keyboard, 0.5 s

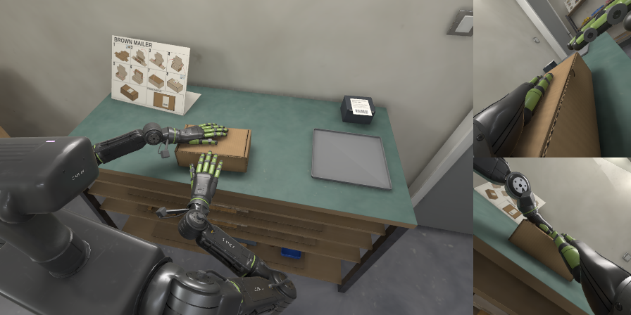R -121 726 550, 7 77 63, 9 -64 77, 30, tips 56 104 74, 27 143 97, 4 154 102, -18 144 97, -40 123 85. L -127 735 728, 47 87 14, -84 49 -25, 30, tips 57 -103 74, 27 -143 97, 5 -154 102, -18 -145 98, -40 -123 85. Base. Camera 1564, -1 73 68, 100 2 0

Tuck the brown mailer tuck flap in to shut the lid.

R> d2 s2 q1 x1 L> d1 r17 w4 i3 x1 ring 0 -1 -1
